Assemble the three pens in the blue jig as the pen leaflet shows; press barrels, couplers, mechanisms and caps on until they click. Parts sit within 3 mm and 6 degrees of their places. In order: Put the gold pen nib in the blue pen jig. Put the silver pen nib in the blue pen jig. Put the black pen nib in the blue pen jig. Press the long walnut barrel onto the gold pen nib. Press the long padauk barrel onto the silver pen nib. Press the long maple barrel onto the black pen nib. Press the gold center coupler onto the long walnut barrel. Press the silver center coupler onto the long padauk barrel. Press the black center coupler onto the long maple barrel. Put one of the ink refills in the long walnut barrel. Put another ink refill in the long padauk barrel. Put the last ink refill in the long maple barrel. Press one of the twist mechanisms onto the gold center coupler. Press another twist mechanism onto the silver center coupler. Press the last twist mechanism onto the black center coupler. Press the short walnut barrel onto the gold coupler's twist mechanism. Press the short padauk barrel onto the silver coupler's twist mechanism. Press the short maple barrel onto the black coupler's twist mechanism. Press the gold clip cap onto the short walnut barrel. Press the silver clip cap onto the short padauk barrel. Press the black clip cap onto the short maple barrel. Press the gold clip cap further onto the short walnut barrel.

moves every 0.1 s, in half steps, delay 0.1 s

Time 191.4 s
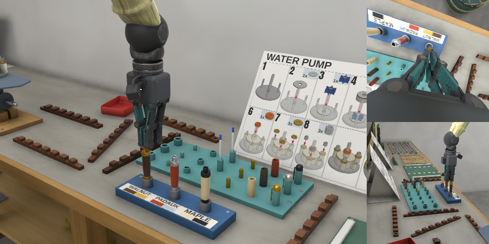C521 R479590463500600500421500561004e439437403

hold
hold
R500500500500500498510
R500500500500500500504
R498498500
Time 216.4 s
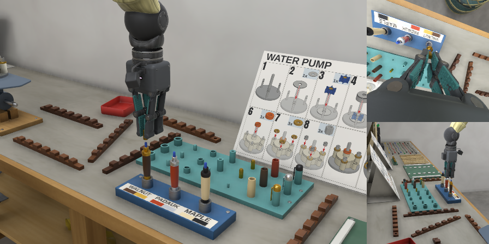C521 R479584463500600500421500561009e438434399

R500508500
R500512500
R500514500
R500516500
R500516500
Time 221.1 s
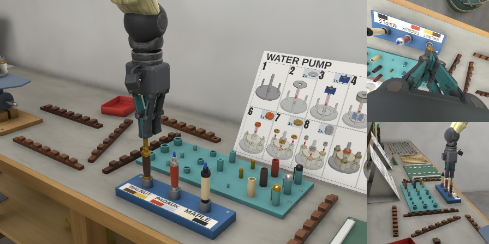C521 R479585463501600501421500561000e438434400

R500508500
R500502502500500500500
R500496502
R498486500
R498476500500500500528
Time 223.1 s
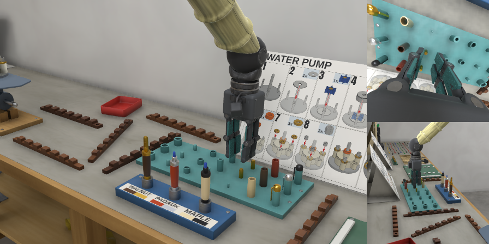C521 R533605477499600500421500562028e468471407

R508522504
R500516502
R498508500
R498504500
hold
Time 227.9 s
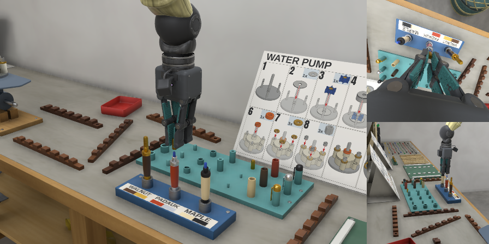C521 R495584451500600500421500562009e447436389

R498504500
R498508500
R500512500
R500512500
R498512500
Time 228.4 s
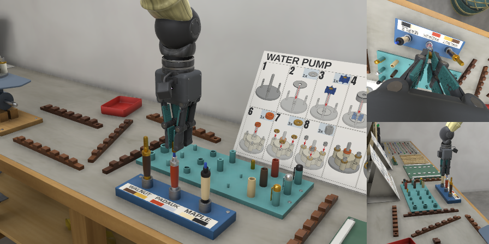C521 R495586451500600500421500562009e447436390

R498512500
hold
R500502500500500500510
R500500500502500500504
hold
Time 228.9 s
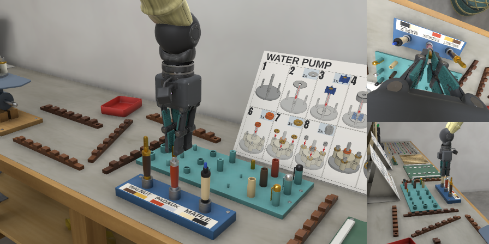C521 R495588451500600500421500562013e448438391

R500500500500500500500
R500498500
R498494500
R498488500
R500478500
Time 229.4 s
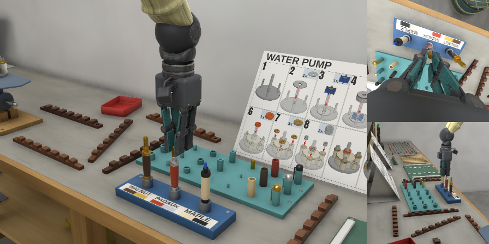C521 R495588451500600500421500562013e448437390

R500474500
R498482500
hold
hold
R500500500500500500486
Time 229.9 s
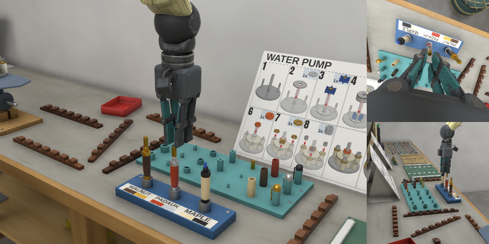C521 R495583451500600501421500562013e446435389

R500500500
hold
hold
hold
R500504500
R500508500
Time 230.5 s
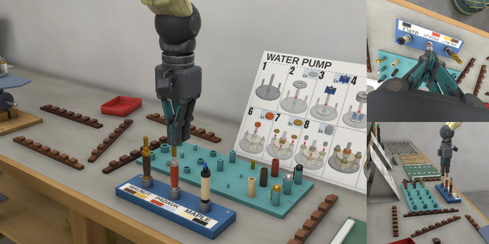C521 R495584451500600501421500562000e446435389

R500512500
R498514500
R498518498
R500520498
R500520498502500500500
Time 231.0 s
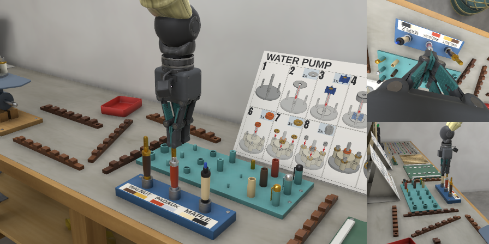C521 R495585451500600500421500562000e447436389

hold
hold
hold
R500512500
R500506500498500500500
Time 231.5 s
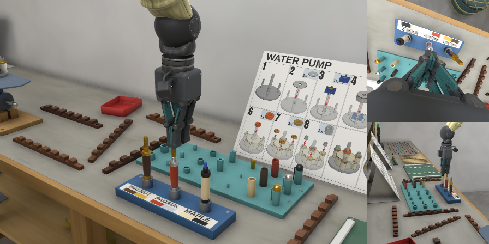C521 R495585451500600501421500562000e447436389

R500500500
R500492502
R498482500
R500474502500500500528
R511480509
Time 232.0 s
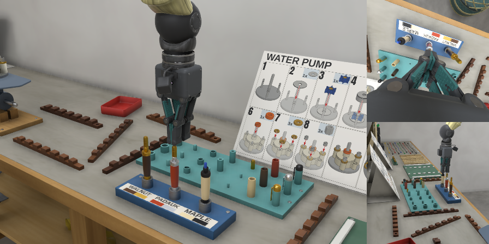C521 R495583451500600500421500562000e446435389

R525492519
R540508532
R553522541
R563532550
R572538556
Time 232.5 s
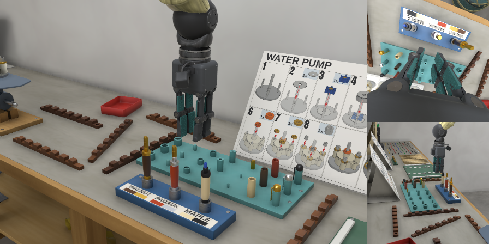C521 R505583459500600500421500562028e450440392

R574540558
R574542558
R574540560
R574540560
R572542558
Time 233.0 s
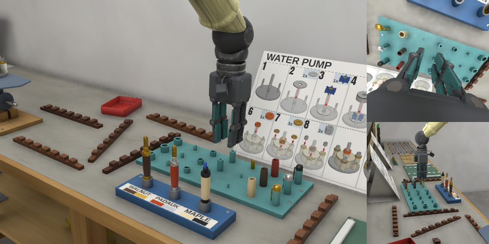C521 R525594474499600500421500562028e462459403

R567542554
R559538547
R548534539
R536530530
R523528521
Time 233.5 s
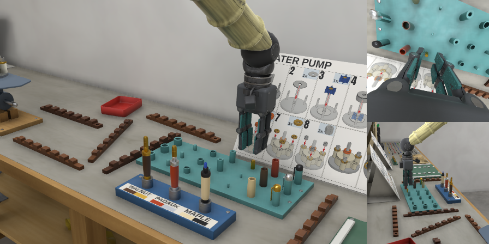C521 R541604487499600500421500562028e470481413

R511524511
R502520504
R500512500
R498508500
R498504500
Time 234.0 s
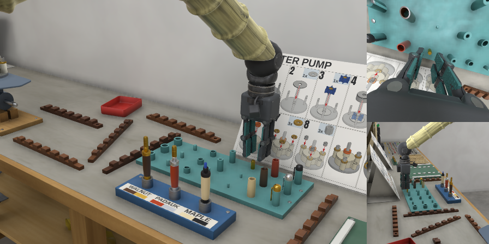C521 R544610489500600500421500562028e472489416

hold
hold
hold
R500500500
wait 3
R498508500
R498518500
R500522500
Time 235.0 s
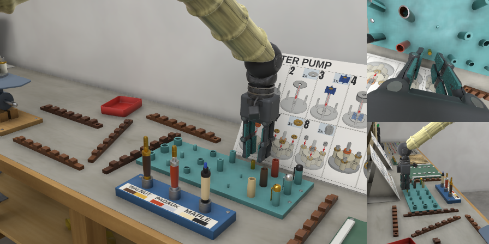C521 R544611489500600500421500562028e472489416

R500520500
R500512500
R500506500
R500502500
R498502500500500500472
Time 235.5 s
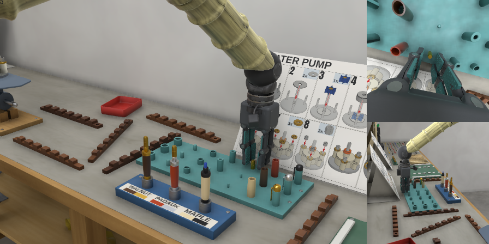C521 R544615489500600500421500562028e472492417

hold
hold
R500498500
hold
R500494500e504498494
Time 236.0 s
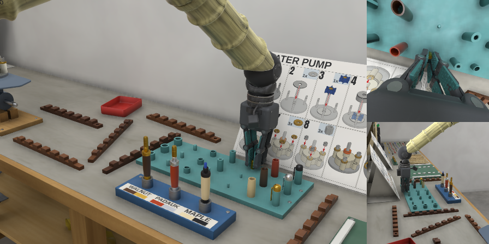C521 R544615489500600500421500562009e472493417

R500490500e502494492
R500482500e500490494
R498474498
R491468491
R485466479
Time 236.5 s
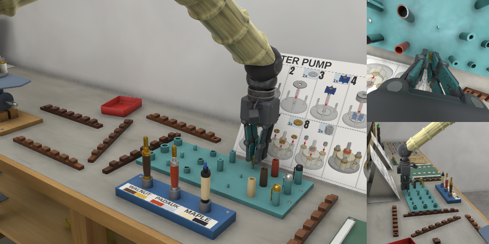C521 R543611488500600500421500562009e473490415

R474462462
R465456446
R456452435
R451450427
R449450423
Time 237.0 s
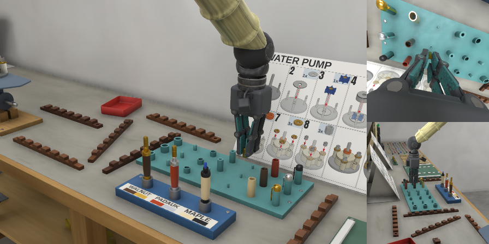C521 R535600475501600501421500561009e469472407

R449450423
R449452423
R449452423
R451454425
R454458431
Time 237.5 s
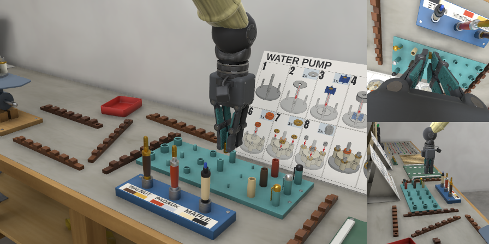C521 R523589456501600501421500562009e461450391

R458466438e475452447
R465474448
R473486460
R480498471
R489510485
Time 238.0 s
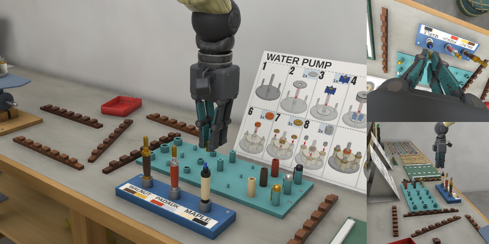C521 R512581440500600500421500561009e454438379

R498516496500500500500
R500516500
hold
R498502500
hold
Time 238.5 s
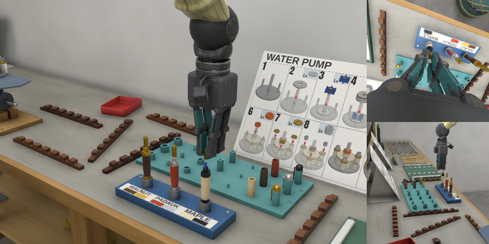C521 R511584439500600500421500562009e455438379

hold
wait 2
R500504500
R500508500
R500512502
R500514502
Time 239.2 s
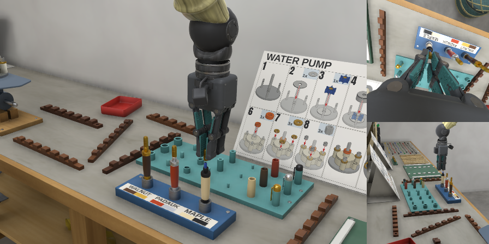C521 R511585439500600500421500562009e455439379

R498514500
R498510498
R498506498
R500502500500500500510
R500500500500500500504
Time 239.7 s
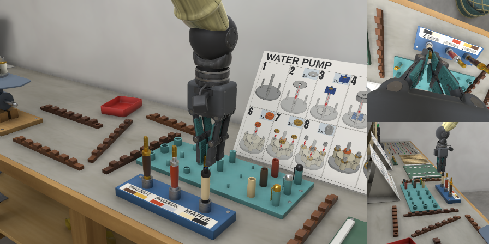C521 R511588439500600500421500562009e456440380

hold
R498500500
hold
R500494502
R500488500
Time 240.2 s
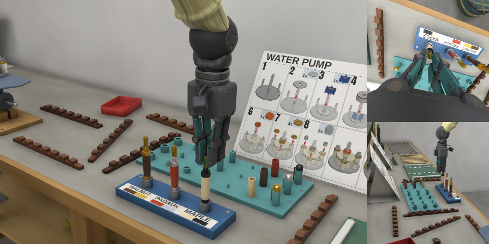C521 R511588439500600500421500562013e456441380

R498478500
R498474500
R500482502
R500494500
R500500500
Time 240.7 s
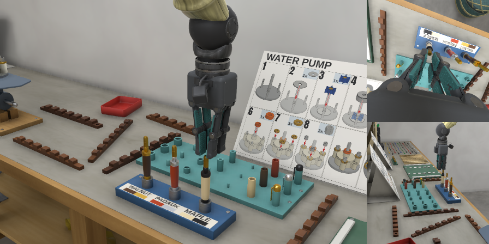C521 R511583439500600501421500562013e454438379

R500500500500500500486
hold
hold
hold
hold
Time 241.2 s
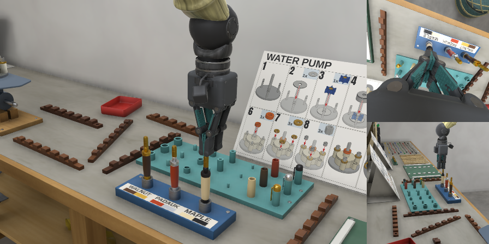C521 R511584439500600500421500562000e455438379

R498504500
R498508500
R500512500
R500514500
R500518498
R500520498
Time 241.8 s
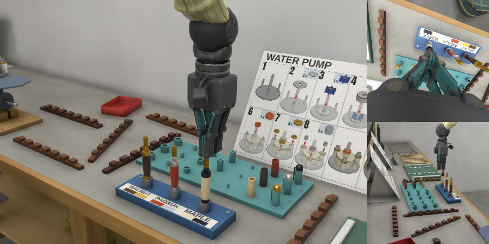C521 R511585439500600500421500561000e455439379

R500520498502500500500
hold
hold
R502512500
R500506502500500500500
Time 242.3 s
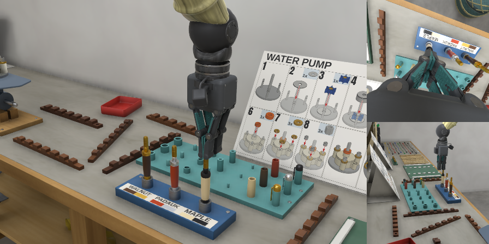C521 R511585438500600501421500561000e455439379

R500500502
R500492502
R500482500
R500474502500500500534
R511482509
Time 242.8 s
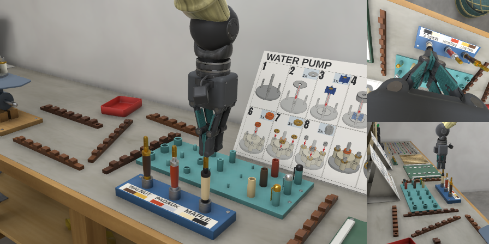C521 R511583439500600501421500561000e454438378

R523496521
R542514534
R555528543
R565538552
R572544558
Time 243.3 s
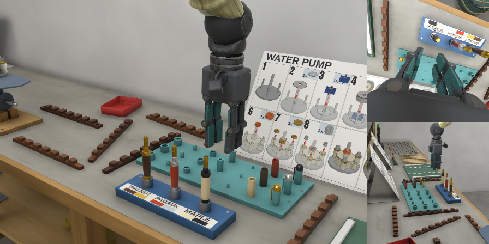C521 R519584445500600500421499561034e459444382

R574548560500500498500
R570550556e543580541
R561546550
R553542541
R538536532
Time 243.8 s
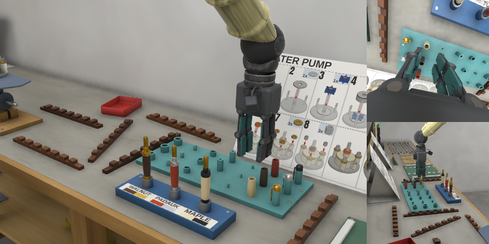C521 R538596460499600500421500562034e470464394

R523532523
R511526511
R502520504
R500512500
R498506500
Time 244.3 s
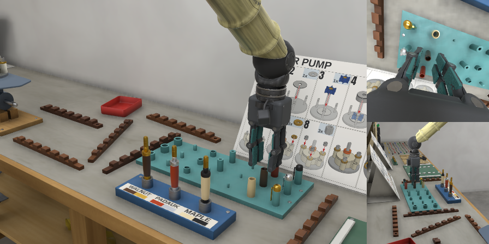C521 R544604465500600500421500562034e474475399

R498504500
hold
hold
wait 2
R500510500
R500520500
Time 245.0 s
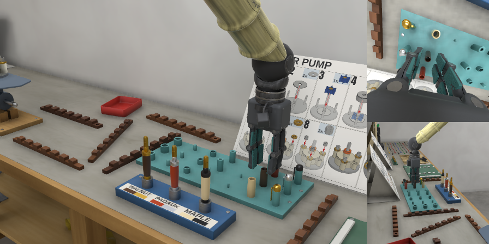C521 R544606465500600500421500562034e474475400

R498530500
R498534500
R500532500
R500526500
R498516500
